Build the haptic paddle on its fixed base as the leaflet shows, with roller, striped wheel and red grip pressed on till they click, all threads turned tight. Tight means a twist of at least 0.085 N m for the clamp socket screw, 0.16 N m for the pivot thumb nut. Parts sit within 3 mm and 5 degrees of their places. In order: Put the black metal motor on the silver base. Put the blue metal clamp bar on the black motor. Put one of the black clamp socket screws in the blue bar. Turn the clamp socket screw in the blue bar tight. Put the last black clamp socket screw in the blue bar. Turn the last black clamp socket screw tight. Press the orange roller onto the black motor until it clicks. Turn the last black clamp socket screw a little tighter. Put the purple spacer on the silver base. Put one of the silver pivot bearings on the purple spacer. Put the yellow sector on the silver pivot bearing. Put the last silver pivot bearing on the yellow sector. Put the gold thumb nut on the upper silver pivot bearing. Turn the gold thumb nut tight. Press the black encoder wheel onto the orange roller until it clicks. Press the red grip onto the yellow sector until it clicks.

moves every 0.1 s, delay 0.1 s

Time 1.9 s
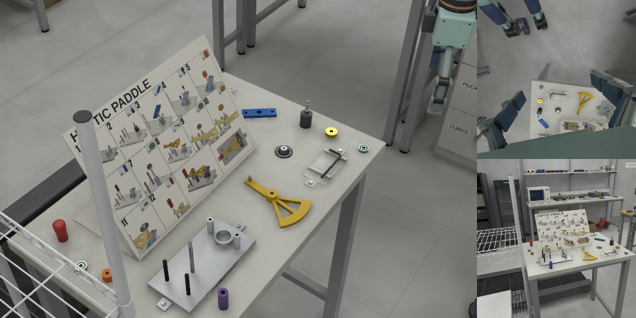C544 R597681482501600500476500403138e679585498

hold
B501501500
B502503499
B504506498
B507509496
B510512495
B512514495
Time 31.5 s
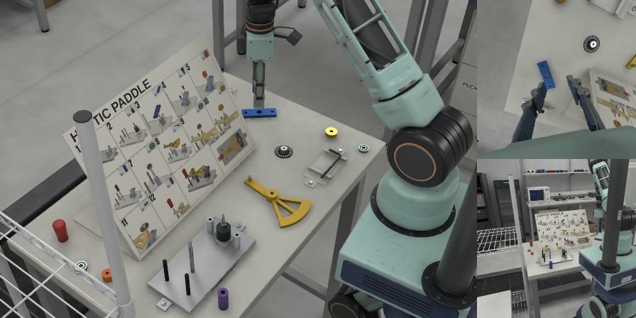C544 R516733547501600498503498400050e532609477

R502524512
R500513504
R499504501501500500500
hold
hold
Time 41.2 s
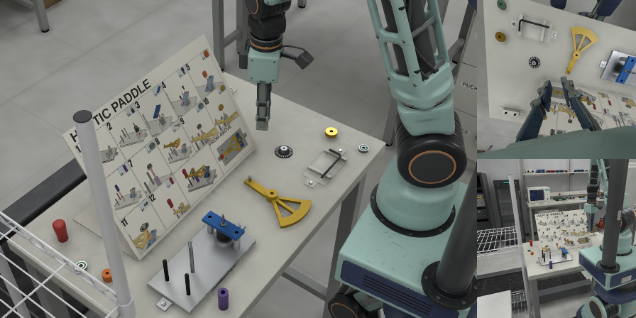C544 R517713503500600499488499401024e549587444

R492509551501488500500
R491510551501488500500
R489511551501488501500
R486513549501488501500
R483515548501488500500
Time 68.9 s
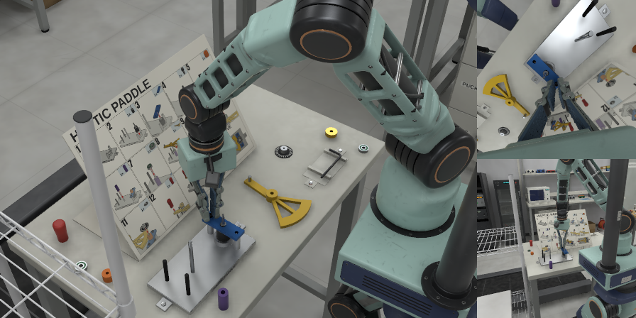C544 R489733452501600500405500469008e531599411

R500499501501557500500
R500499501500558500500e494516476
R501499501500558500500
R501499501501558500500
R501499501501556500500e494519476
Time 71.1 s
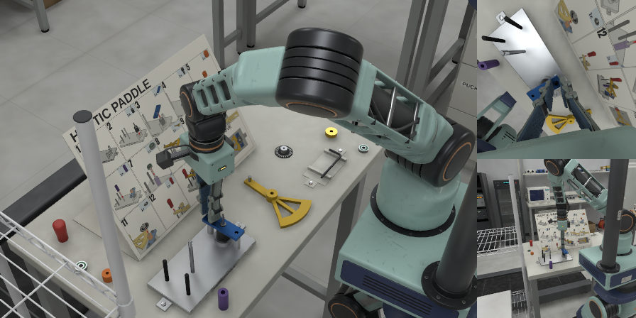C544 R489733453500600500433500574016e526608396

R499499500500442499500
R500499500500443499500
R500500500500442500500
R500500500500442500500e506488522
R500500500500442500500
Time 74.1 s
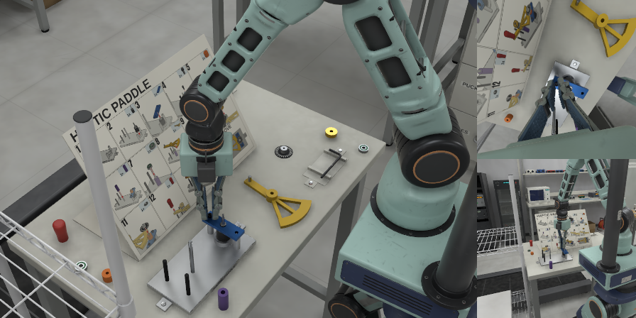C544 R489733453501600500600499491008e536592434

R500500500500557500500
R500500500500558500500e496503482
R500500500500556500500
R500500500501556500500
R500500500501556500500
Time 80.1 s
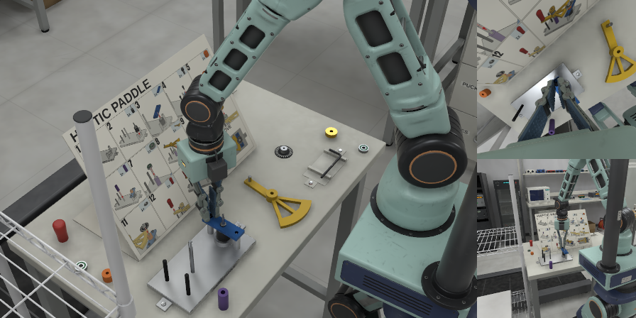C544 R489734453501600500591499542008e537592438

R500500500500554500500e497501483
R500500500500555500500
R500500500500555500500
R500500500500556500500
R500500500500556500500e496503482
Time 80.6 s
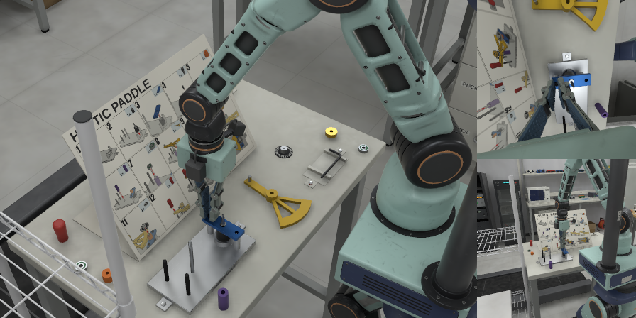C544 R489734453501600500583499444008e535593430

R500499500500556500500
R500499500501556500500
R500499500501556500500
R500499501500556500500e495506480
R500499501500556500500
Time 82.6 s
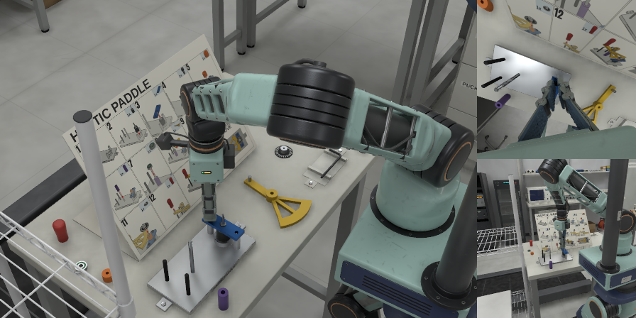C544 R489734453501600499508501600008e523617387

hold
R500500501500501500500
hold
R500500501500503500500
R500500501500519500500
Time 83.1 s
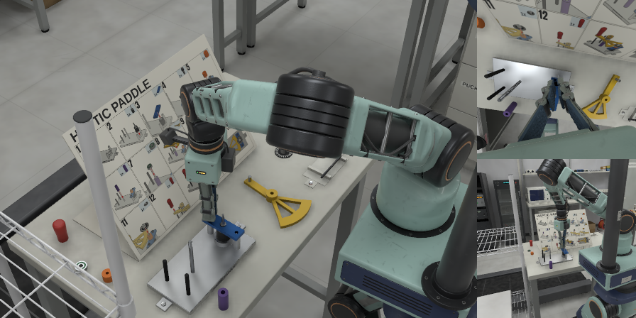C544 R489734453501600500519500598007e523618386

R500500501500534500500
R501500501501525500500e498511491
R501500500501510500500
hold
hold
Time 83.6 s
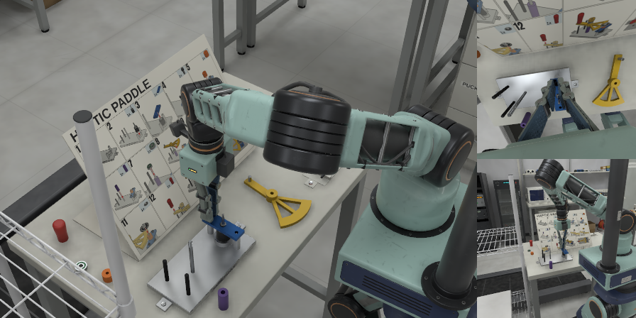C544 R488734453500600500551500586008e522622383

R501500501500500499510
R501500501500500499508
R501500501500500500500
R500500499
R500500499500497500500
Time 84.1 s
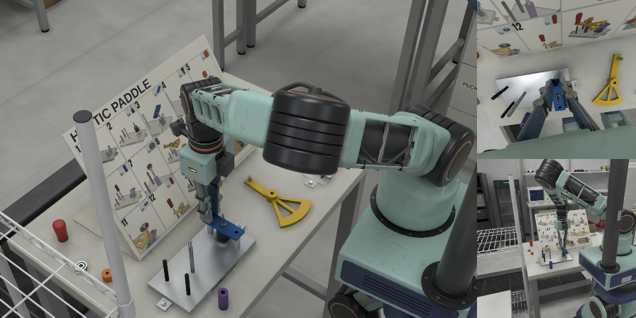C544 R489734453501600500552499586016e522622383

R500500500500481500500
R500500500500463500500
R500500500500455500500e503485512
R500500500500454499500
R500500500500455499500
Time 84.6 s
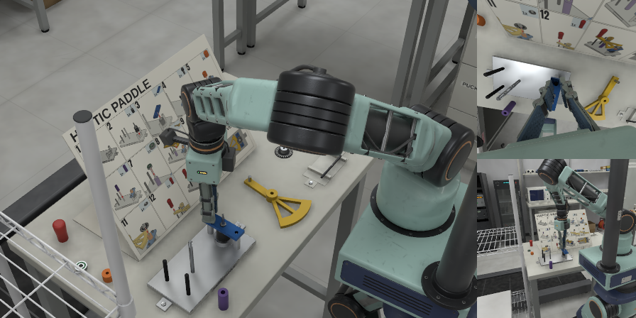C544 R489734453500600500508500600016e524617387

R500499500500458500483
R500499500500474500500e503492508
R500500500500491500500
hold
hold
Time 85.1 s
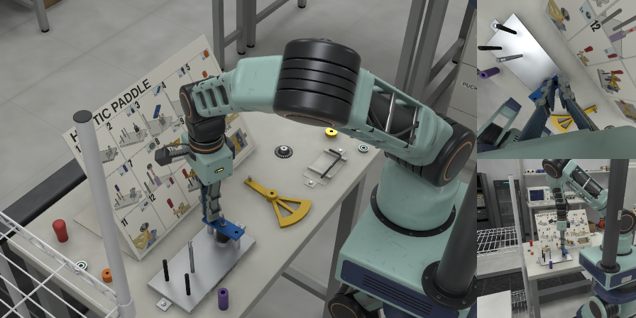C544 R489734453501600500451500587009e525611393

hold
R499500500500504500500
R499500500500520500500
R500500500500534501500
R500500500500526501500
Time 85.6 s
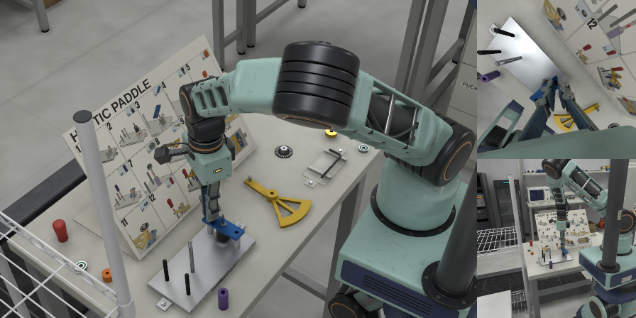C544 R489734453501600500462501593008e525612391

Re498506495
hold
hold
R500500501500519500500
R500500501500535500500
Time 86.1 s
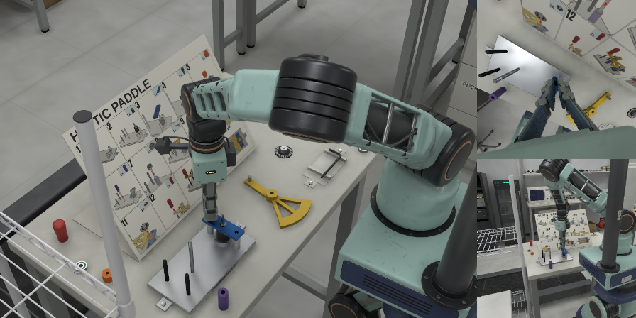C544 R489734453500600500485500599008e524614389

R499500501501527500500
hold
R500500501
R500500501500501500500
R500500501500504500500
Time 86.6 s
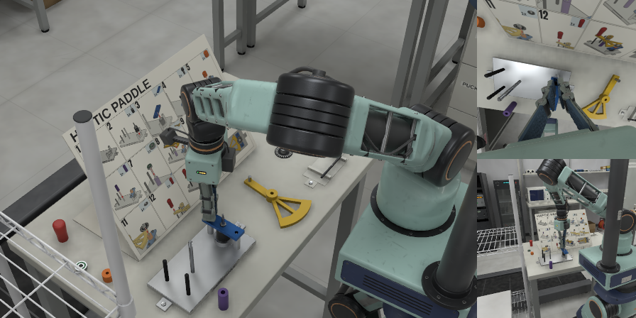C544 R489734453500600500519500598007e523618386

R500500501500520500500
R500500501500534500500e496515489
R500500501501526500500
hold
hold
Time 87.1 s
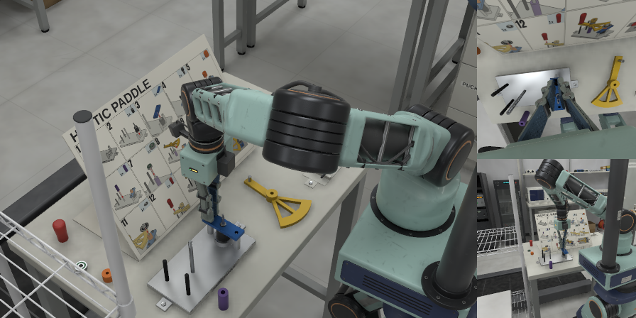C544 R489733453501600500550500587008e522622383

hold
R500500501500501500510
R500500501500501500508
hold
hold
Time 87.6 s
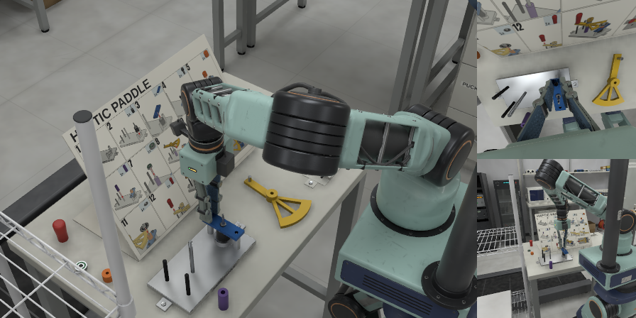C544 R488733453500600500552500585016e522622383

R500500499500488500500
R500500500500467500500
R501500500500453500500
R500500500500449499500e505483515
R500499500500448499500
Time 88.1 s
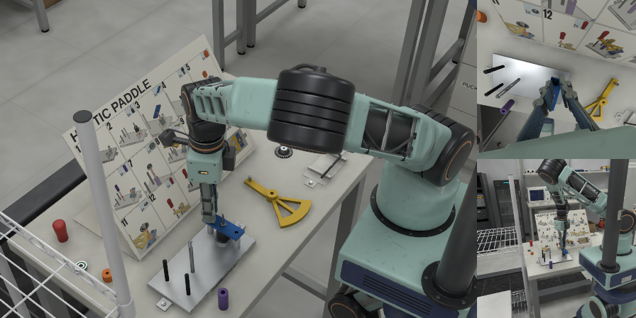C544 R489734453500600500503500600016e523617387

R500499500500447500500e505483516
R500499500500448500500
R500500500500449500500
R499500500500448500500
R500500500500449500500e505486519
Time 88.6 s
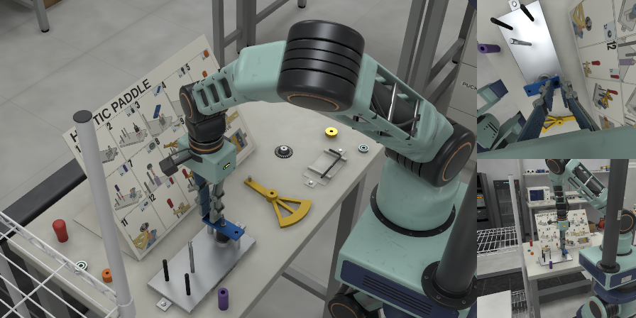C544 R489733453501600500418500558016e526608396

R500499500500448500500
R500500500500448499500
R500500500500449499500
R500500500500448500500e505491519
R500500500499448500500
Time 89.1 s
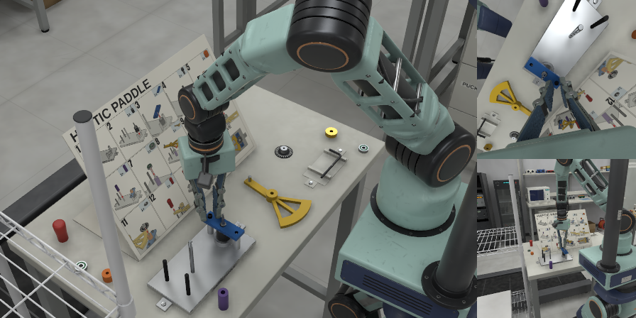C544 R488733453501600501407501464016e530600408

R500501500500448499500
R499500500500460500483
R500500499500481500500
hold
R501500500500500500500
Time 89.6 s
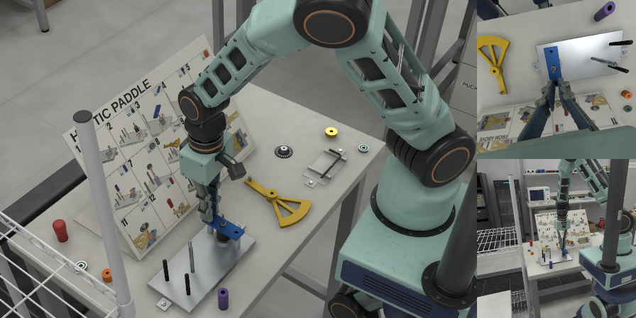C544 R488734453501600500449501414009e532596416

hold
hold
R501500500500513500500
R501500500500534500500e496507486
R500500500500549500500
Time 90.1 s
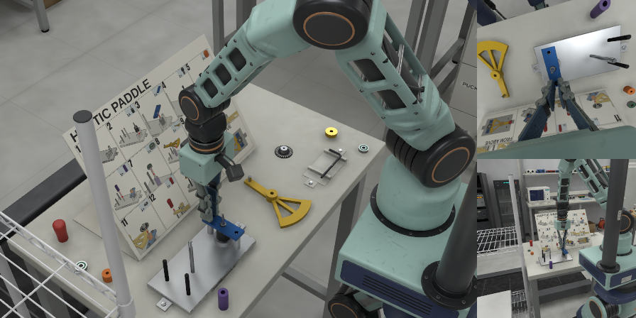C544 R489734453500600500437500422008e532597415

R500500501500554500500
R500500501500554500500e493513477
R500500501500553500500
R500501501501554500500
R500501500501555500500
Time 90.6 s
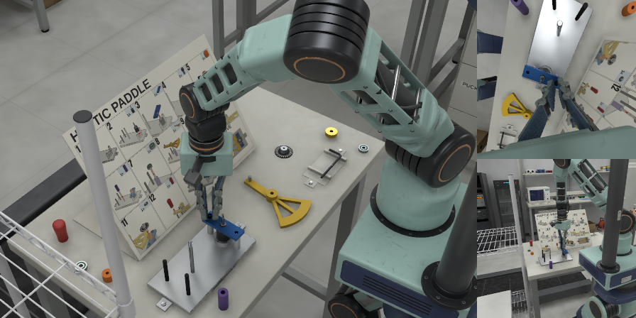C544 R489733453500600500401500511008e529602404

R500501500500554500500e493517476
R500503500500553500500
R500502500500540500500
R500500500500484500500
hold
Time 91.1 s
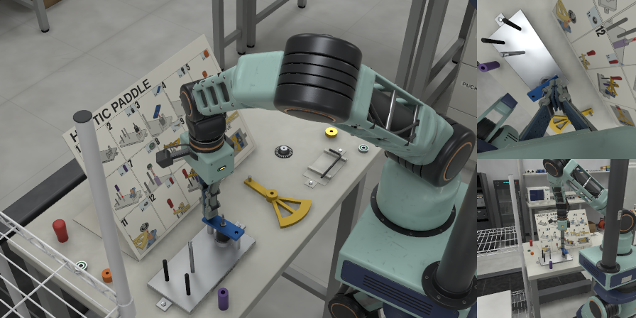C544 R489733453501600500439500580000e525610394

hold
hold
hold
R500500500500500500517
hold
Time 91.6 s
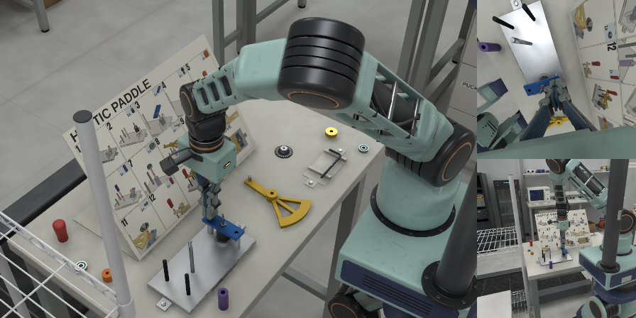C544 R489733453501600500423501564000e527607397

hold
hold
hold
hold
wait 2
R500490500e505498497
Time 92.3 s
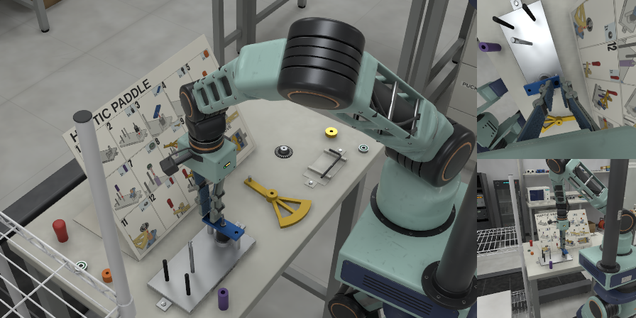C544 R489733453501600500423501564017e527607397

R501481502e510493497
R505477513500495500500e510488507
R509479526500489500507e507486518
R514484539500484500500e502486528
R518488547500481500500e498487535
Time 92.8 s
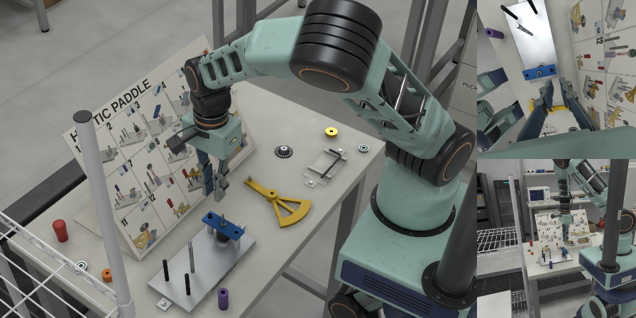C544 R492723461500600500416500554020e531602400

R519491550500479500500e496490538
R519493550500478499500
R519494551501478499500
R519495551501478500500
R519496552500477500500
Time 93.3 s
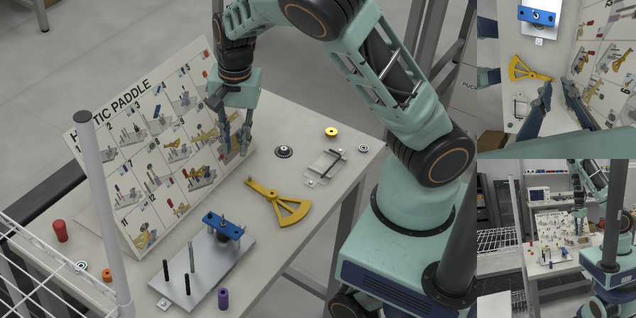C544 R503719488500600499401501517024e529597421

R517496553500477500500e494503538
R515498552501477500500e493506537
R513500552501476500500e494508538
R511501555501475500500e493511542
R507503554501475500500e494514542
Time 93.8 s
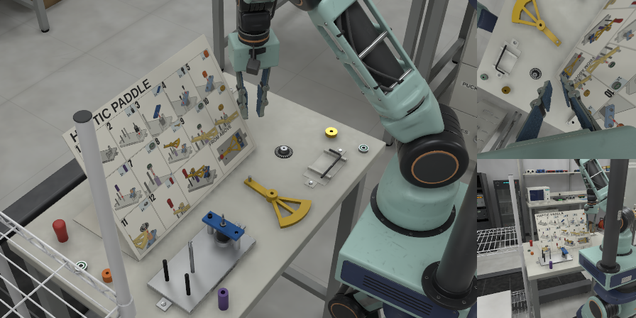C544 R512718517500600499404500472024e527599443

R500506553501474500500e493518543
R494509554501474500500e493523544
R487512551501474501500e493527542
R482515548501475501500
R477517546501476501500
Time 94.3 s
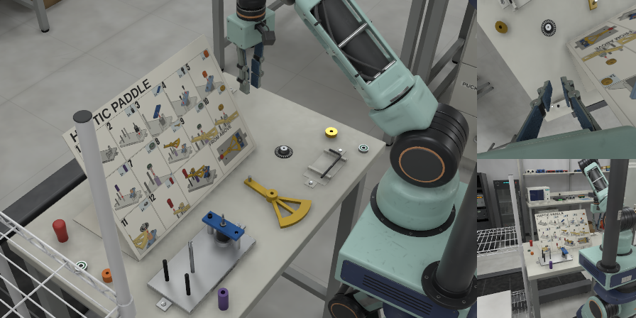C544 R510723546501600499429499430024e523611467

R474519543501476501500
R473522541501477500500
R473525537501479501500
R479525526501485501500
R488521515501491501500
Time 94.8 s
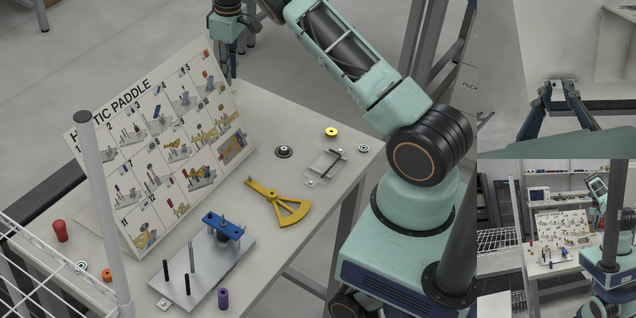C544 R497735568501600498464499407024e522633489

R493511506
R497504502
R499500500
hold
hold
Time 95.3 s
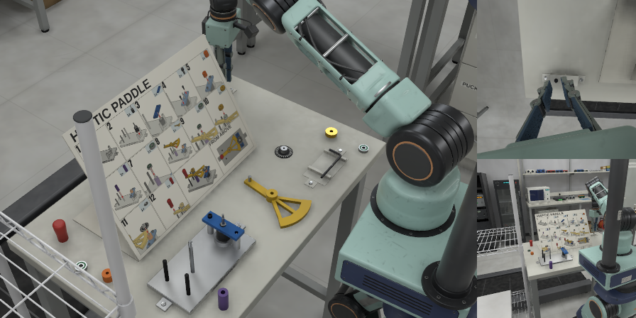C544 R495739571500600499468499405024e522640494

hold
R500506501
R500513501501499500500
R501514501
R500510500
hold
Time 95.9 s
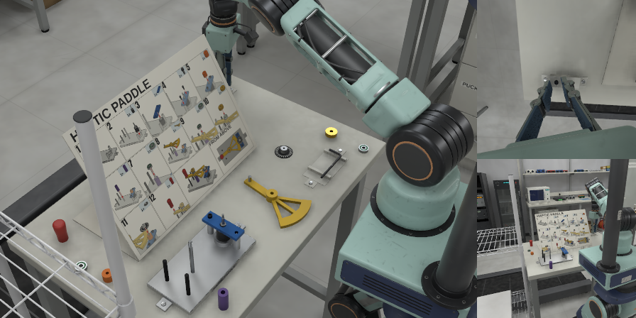C544 R495743571500600500469500405024e522642494

R500501500
R500500500500500500476
hold
hold
hold
